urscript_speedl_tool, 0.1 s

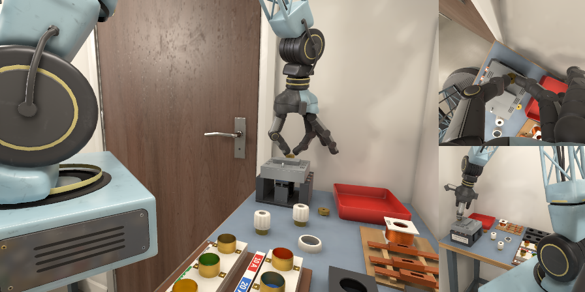R 212 125 701, 3 97 24, 100 -4 1, 7, tips 0 -14 174, 30 113 166, 0 16 177, -30 113 166. Camera 264, 0 17 99, 100 0 0

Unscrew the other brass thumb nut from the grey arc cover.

speedl(in_tool([-0.001, 0.000, 0.000, 0.00, 0.00, 0.00]), a=5)
rq_move(210)
set_thumb([0.000, -0.022, 0.001])
set_index([0.000, 0.010, -0.013])
set_middle([0.000, 0.000, 0.000])
set_ring([0.000, 0.036, -0.027])
